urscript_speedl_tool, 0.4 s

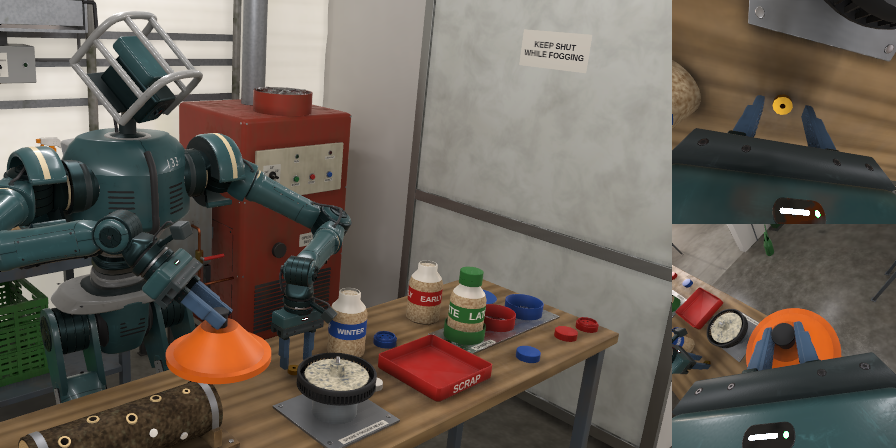R -156 488 1040, 80 60 -10, -12 -1 -99, 28. L -42 759 1414, 0 100 -3, -77 -2 -64, 53. Base. Camera 797, 2 30 96, 100 -6 0

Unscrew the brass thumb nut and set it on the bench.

speedl(in_tool([0.000, 0.000, 0.000, 0.00, 0.00, 0.00]), a=5) # right
rq_move(255) # right
speedl(in_tool([0.105, 0.017, -0.117, -0.09, 0.50, 0.24]), a=5) # left
rq_move(128) # left
set_base([0.000, 0.000, 0.000])
